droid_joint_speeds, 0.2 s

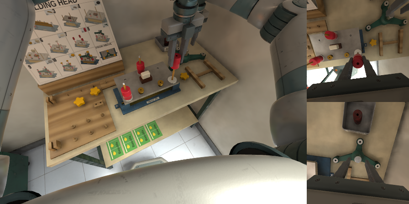R joints 90 38 -88 68 89 -91 15, 740 -343 99, 0 0 -100, 25 -97 0, 58. L joints 112 -8 -101 83 114 -79 101, 516 -189 190, -1 0 -100, 25 -97 0, 36. Torso joints 688. Base. Camera 124 -16 548, 51 -10 -85, -20 -98 0

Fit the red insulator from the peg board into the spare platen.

[0.00, 0.00, 0.00, -0.01, 0.00, 0.00, 0.00, 0.55, -0.14, -0.01, -0.10, 0.05, -0.13, 0.12, 0.05, 0.79, 0.000, 0.000, 0.000, 0.00]
